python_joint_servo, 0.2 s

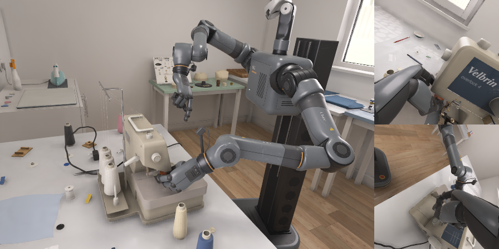R joints 114 33 -92 96 116 -50 -44, 517 145 999, 40 -12 -91, -42 86 -30, 0, tips 35 77 95, 30 110 121, 6 40 65, -13 38 60. L joints -13 52 3 113 44 -41 94, 573 407 864, 54 -66 -52, -62 -73 27, 8, tips 13 -26 123, 24 -56 124, 6 -46 63, -14 -43 57. Torso joints 594. Base. Camera 605 1051 1312, -14 -91 -38, -99 12 6
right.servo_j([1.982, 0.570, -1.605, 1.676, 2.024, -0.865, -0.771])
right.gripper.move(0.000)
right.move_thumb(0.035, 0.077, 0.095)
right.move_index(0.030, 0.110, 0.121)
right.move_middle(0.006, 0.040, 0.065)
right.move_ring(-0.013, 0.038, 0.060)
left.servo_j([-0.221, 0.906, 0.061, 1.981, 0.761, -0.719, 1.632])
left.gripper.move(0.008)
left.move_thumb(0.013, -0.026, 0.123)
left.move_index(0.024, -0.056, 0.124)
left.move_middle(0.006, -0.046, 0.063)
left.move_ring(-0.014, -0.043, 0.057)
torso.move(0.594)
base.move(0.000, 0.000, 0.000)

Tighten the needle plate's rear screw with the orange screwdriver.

right.servo_j([1.984, 0.572, -1.606, 1.680, 2.023, -0.863, -0.769])
right.move_thumb(0.035, 0.077, 0.094)
right.move_index(0.029, 0.110, 0.120)
left.servo_j([-0.271, 0.844, 0.098, 2.040, 0.632, -0.756, 1.723])
left.gripper.move(0.000)
left.move_thumb(0.018, -0.050, 0.116)
left.move_index(0.022, -0.037, 0.115)
left.move_middle(0.006, -0.045, 0.064)
